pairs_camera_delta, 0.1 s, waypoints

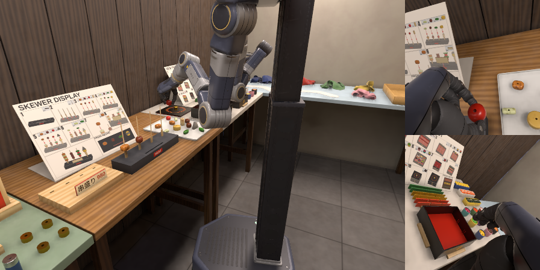R 256 -364 1481, -8 74 67, -25 -67 70, 96, tips 15 -12 123, 21 106 124, 4 106 125, -13 107 122, -28 104 102. L -159 -155 1156, 3 75 66, 100 3 -9, 12, tips 15 -27 124, 15 -64 125, 6 -45 63, -11 -43 56, -22 -42 51. Base. Camera 497, -1 -92 -39

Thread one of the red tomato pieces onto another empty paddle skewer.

R: position x=+0 y=+0 z=+0 rotation rx=+0.0 ry=-0.3 rz=-0.3 thumb thumb_x=+0 thumb_y=+0 thumb_z=+0 | L: position x=-23 y=-3 z=-67 rotation rx=-0.4 ry=-9.5 rz=-4.4 grip=-12 thumb thumb_x=+1 thumb_y=-11 thumb_z=-3 index index_x=+2 index_y=+10 index_z=-3 middle middle_x=+0 middle_y=+1 middle_z=+0 ring ring_x=+0 ring_y=+0 ring_z=+0 little little_x=+1 little_y=+2 little_z=+2 | base forward=+0 left=+0 turn_left=+0.0
